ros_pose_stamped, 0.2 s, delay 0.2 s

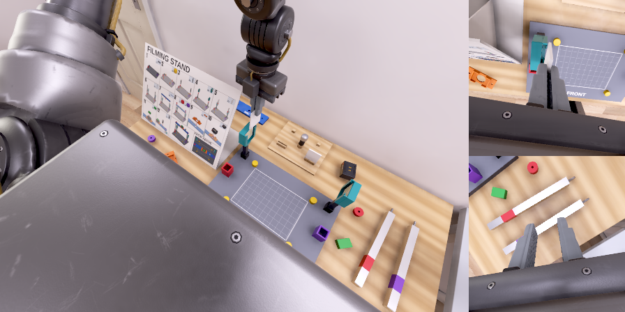R 438 -354 183, 18 44 -88, 92 -38 0, 28. L 445 216 243, 1 0 -100, -11 -99 0, 3. Base. Camera 104 40 632, 41 30 -86, 59 -81 0
right_pose: {position: {x: 0.4378, y: -0.3542, z: 0.1833}, orientation: {x: -0.806, y: -0.537, z: -0.206, w: 0.137}}
right_gripper: {position: 0.0278}
left_pose: {position: {x: 0.4445, y: 0.2164, z: 0.2434}, orientation: {x: 0.999, y: -0.053, z: 0.003, w: 0.002}}
left_gripper: {position: 0.0027}
base: {forward: 0.0000, left: 0.0000, turn_left: 0.000}

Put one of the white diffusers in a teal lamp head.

right_pose: {position: {x: 0.4383, y: -0.3546, z: 0.1832}, orientation: {x: -0.806, y: -0.537, z: -0.206, w: 0.137}}
left_pose: {position: {x: 0.4312, y: 0.2229, z: 0.2405}, orientation: {x: 1.000, y: -0.008, z: 0.001, w: 0.000}}
left_gripper: {position: 0.0000}
